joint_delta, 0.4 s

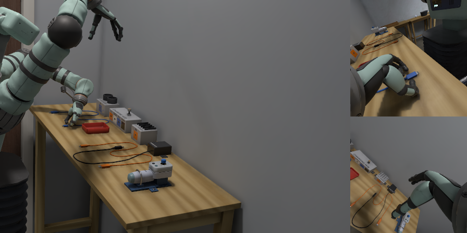R joints 162 61 -90 86 -110 119 -162, 456 -100 428, 0 0 -100, 100 0 0, 81, tips 13 -10 103, 18 89 104, 3 90 105. L joints 97 79 -95 96 -58 88 93, 437 239 4, -50 0 -87, 1 100 0, 17, tips 14 -19 90, 14 -60 91, 5 -36 62. Torso joints 142. Base. Camera -113 -1581 614, 49 83 -27, 87 -49 9

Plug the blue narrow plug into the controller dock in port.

R499499500498500499499500 L490494499498501489499500t500500500i500500500m500500500 B500500500
